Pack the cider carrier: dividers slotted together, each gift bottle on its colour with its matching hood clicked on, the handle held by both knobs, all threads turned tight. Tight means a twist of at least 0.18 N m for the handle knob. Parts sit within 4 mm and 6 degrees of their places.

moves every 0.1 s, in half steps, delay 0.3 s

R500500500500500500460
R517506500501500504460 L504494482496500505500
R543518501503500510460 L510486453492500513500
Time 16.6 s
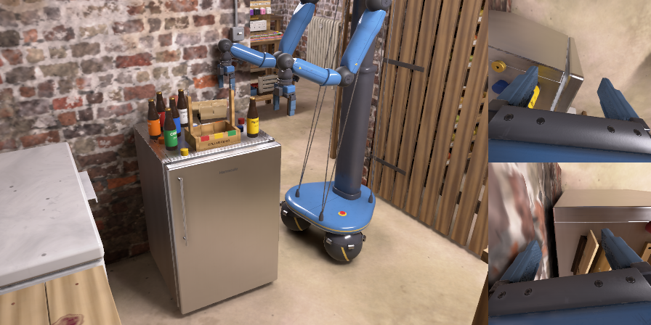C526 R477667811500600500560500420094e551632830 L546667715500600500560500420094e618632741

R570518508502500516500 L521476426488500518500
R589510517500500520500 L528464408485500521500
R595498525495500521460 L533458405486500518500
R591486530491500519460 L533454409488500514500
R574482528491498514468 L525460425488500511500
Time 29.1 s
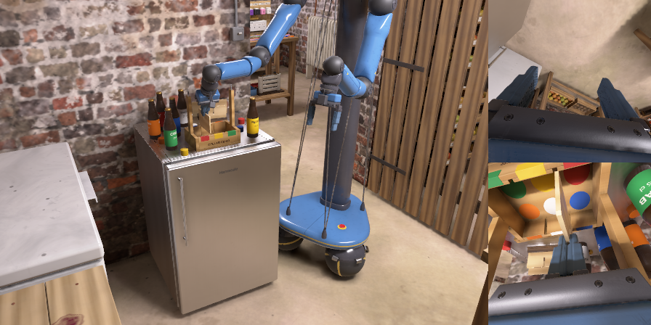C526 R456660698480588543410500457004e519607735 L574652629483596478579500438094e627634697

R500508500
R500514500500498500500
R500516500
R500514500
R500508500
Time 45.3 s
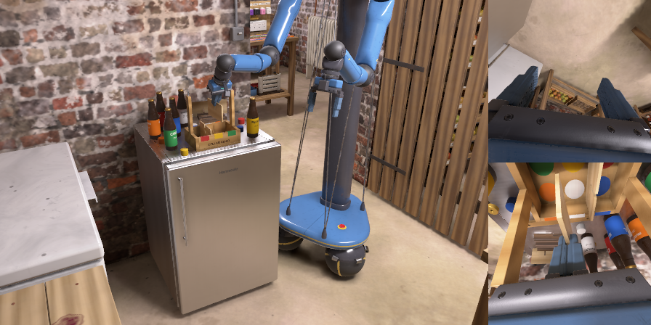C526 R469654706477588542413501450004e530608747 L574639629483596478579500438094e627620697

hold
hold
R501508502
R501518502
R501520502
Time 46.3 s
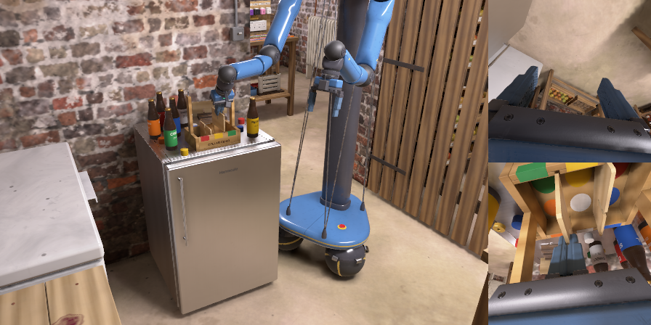C526 R471663706478588543411500455004e530607745 L574638629483596478579500438094e627620697

R502504499
R502494499
R502482499
R500482500
hold
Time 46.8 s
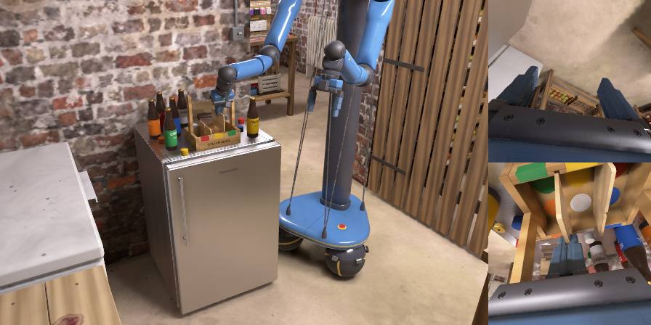C526 R471663706479588543410500455004e530607745 L574638629483596478579500438094e627620697

hold
hold
R500506500501500502500
R500512500504500502500
R500514500
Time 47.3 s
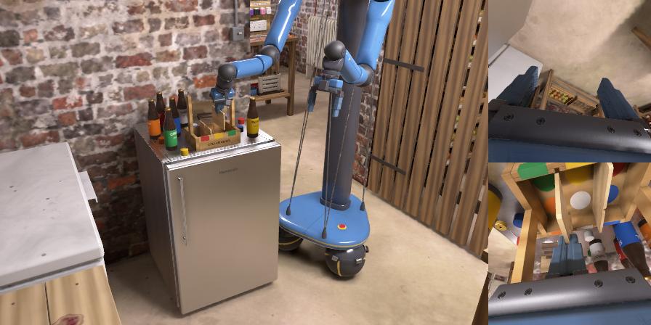C526 R471661706479588543410500456004e531607745 L574638629483596478579500438094e627620697

R500514500
hold
hold
hold
hold
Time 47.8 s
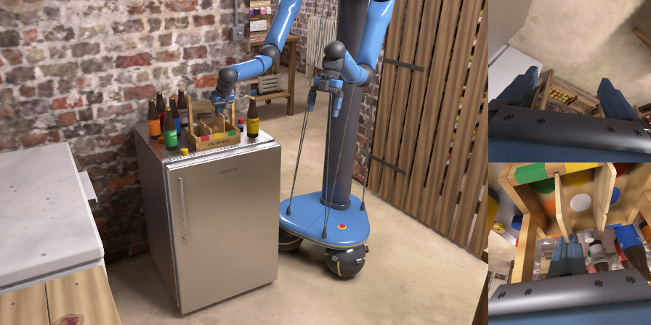C526 R471664705478587545410500456004e530607744 L574638629483596478579500438094e627620697

hold
R500524503
R500546503500498500500
R500550503
R500544503
R500532503
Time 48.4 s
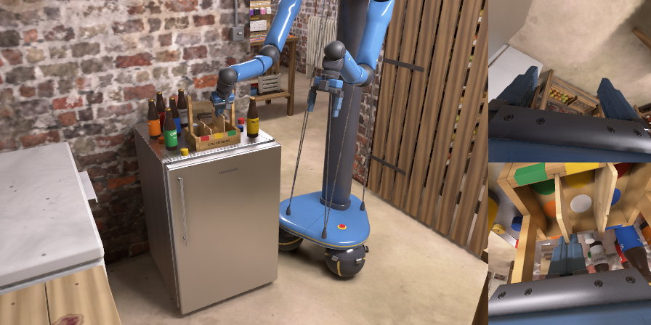C526 R471668706478587544410500455004e530607744 L574638629483596478579500438094e627620697

R500520503
R500510503
R500502503501500502515
hold
hold
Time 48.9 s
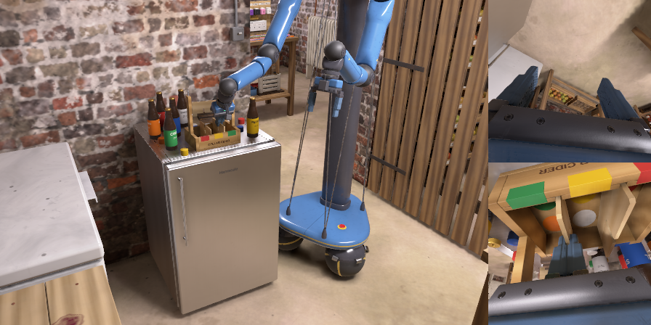C526 R471677706478587544411500455004e529605743 L574638629483596478579500438094e627620697

hold
R500496500
R500480497
R499460498502498499500
R490444500499496496500
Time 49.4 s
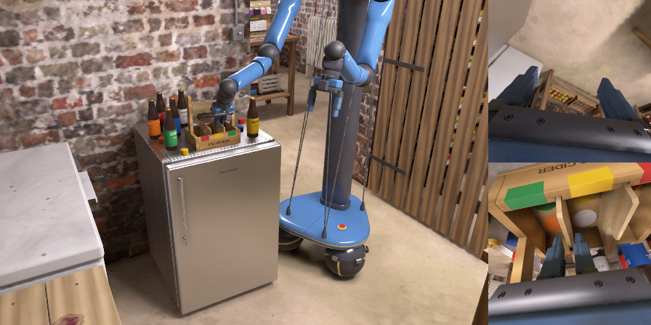C526 R471677706477587544411500455019e529605743 L574638629483596478579500438094e627620697

R478438504499492491503
R459440529497478482500
R447450560496462474500
R452468587495454472500
R462482604491452474500
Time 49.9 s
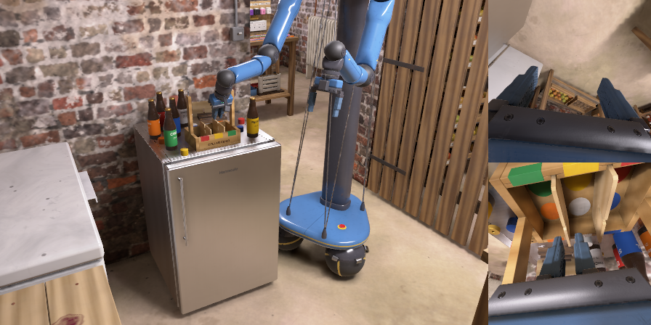C526 R468666706479588543412502452019e529606744 L574638629483596478579500438094e627620697

R474492610490454475500
R481498610490454475500
R484502611491454477500
R485504612489454478500
R486506611489454478500
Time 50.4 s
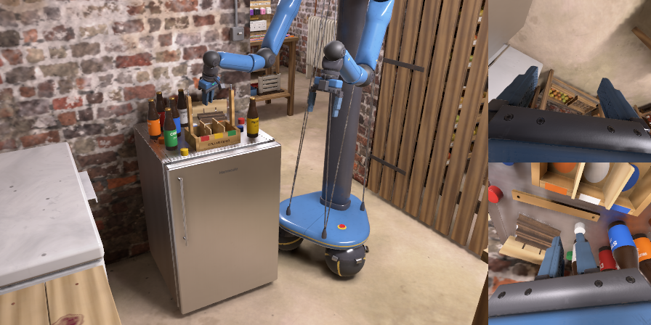C526 R457657730486595528442516420022e527614762 L574638629483596478579500438094e627620697

R489508611489456478500
R492512612489456478500
R495518612489456478500
R497526606489458481500
R499532594490460483500
